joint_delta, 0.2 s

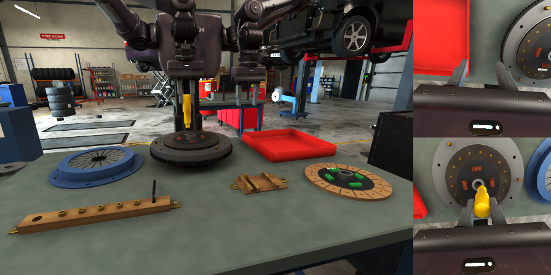R joints 117 26 -112 116 -71 17 -1, 404 -71 1061, 0 0 -100, -1 -100 0, 27. L joints 121 38 -121 122 -68 14 -10, 404 147 1043, 0 0 -100, 0 -100 0, 51. Torso joints 806. Base. Camera 1074 -161 1135, -93 22 -29, 23 97 -1

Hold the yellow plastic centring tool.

R551576448540513513451473 L486463513488506500528500 B500500500
